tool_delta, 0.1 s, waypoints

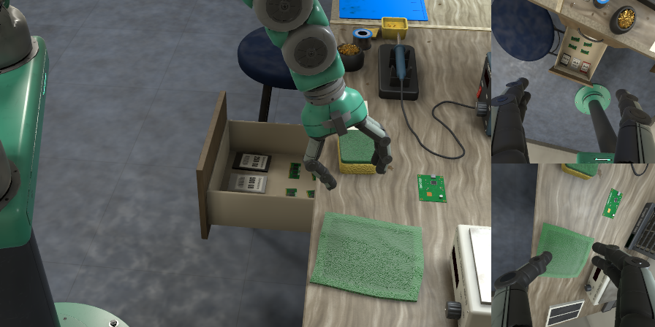R 155 675 830, 35 94 -2, 93 -34 17, 60, tips 0 -41 146, 12 37 147, -12 37 147. L 40 575 1461, 0 100 0, 19 0 -98, 126, tips 0 75 145, 12 -74 147, -12 -74 147. Camera 1553, -1 62 78, 100 2 0

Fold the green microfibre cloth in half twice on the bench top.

R479461516496493531489t500508499i500494499m500494499 L500500500
